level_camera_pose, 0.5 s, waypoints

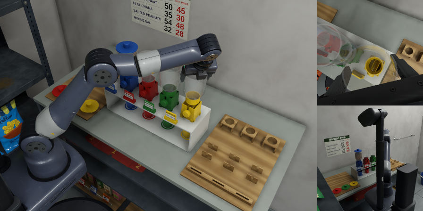R 144 720 910, -7 89 44, 99 1 14, 87. Base. Camera 1053, 0 69 72, 100 -1 0
R536680477493589544599501514087 B500500500

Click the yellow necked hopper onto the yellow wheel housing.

R536680477494589544599499513076
